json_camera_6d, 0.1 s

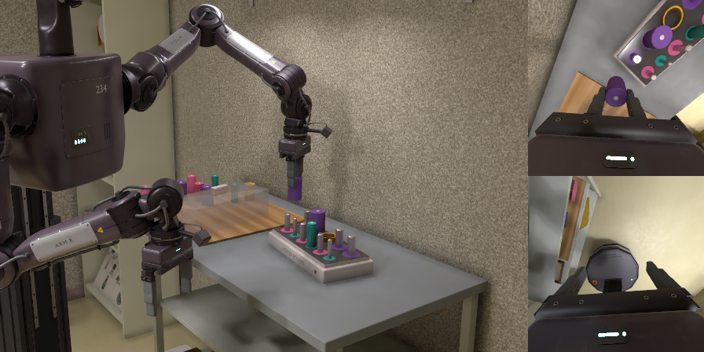R -190 244 1255, 0 97 25, -45 22 -87, 110. L 86 13 1727, -1 97 26, -45 23 -87, 36. Base. Camera 605, 0 -97 -25
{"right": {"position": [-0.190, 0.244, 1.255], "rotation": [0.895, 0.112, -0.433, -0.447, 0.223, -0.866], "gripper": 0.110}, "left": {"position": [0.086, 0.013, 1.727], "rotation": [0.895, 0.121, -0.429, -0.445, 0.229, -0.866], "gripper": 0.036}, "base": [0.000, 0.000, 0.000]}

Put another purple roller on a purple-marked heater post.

{"right": {"position": [-0.190, 0.244, 1.255], "rotation": [0.895, 0.112, -0.433, -0.447, 0.225, -0.866], "gripper": 0.110}, "left": {"position": [0.108, 0.022, 1.684], "rotation": [0.894, 0.114, -0.433, -0.448, 0.227, -0.865], "gripper": 0.028}, "base": [0.000, 0.000, 0.000]}
